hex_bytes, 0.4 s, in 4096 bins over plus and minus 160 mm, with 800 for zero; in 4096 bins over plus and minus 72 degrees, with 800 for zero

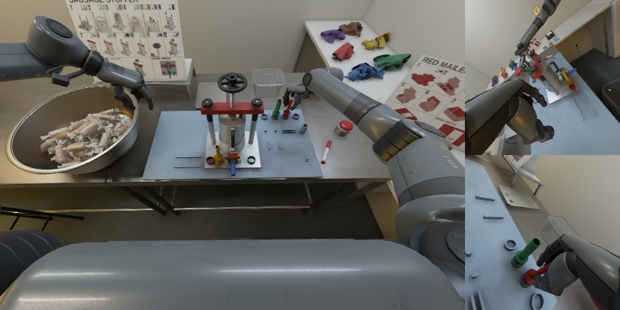R 275 558 623, 0 100 0, -51 0 86, 19, tips 17 28 123, 25 63 125, 6 64 125, -13 40 67. L -300 380 425, 0 100 0, -98 0 -21, 25, tips 17 -18 124, 26 -75 125, 6 -44 75, -13 -40 66. Base. Head 0 58. Camera 655, 0 85 52, 100 0 0

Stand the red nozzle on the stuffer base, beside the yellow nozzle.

7FF7FA810800800800F058028348007F67877F68007A4802800800800800800800800800800BD4800800800800800800800800800800800800800800800800800
